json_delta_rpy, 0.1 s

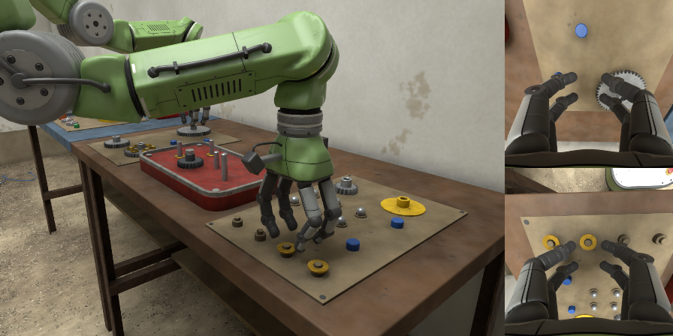R 398 -363 815, 0 0 -100, 0 100 0, 36, tips 18 -26 147, 18 26 146, -18 25 146, -18 -25 146. L 622 309 846, 0 0 -100, 0 100 0, 35, tips 18 25 146, 18 -25 147, -18 -25 147, -18 26 146. Base. Camera 44 -706 1082, 59 74 -32, 78 -63 -1

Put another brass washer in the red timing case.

{"right": {"position": {"x": -0.1, "y": -0.3, "z": -1.6}}}
